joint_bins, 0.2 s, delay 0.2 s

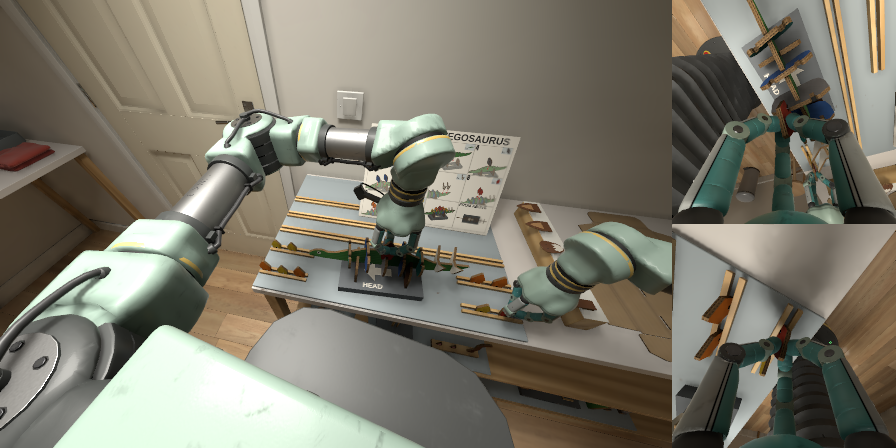R joints 94 57 -111 116 -121 87 27, 429 -294 61, 0 0 -100, -99 -12 0, 2, tips 0 -11 145, 5 5 144, -6 5 144. L joints 89 17 -81 110 -128 121 66, 412 17 180, -2 0 -100, 97 25 -2, 1, tips 0 11 145, 5 -5 143, -5 -5 143. Torso joints 353. Base. Camera 100 26 586, 62 23 -75, 35 -94 0

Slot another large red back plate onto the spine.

128 128 128 128 128 128 128 43 128 129 127 127 127 127 130 128 125 127 128 127 128 127 127 128 42 128 128 128 128 128 128 128 128 128 128 128 128 128
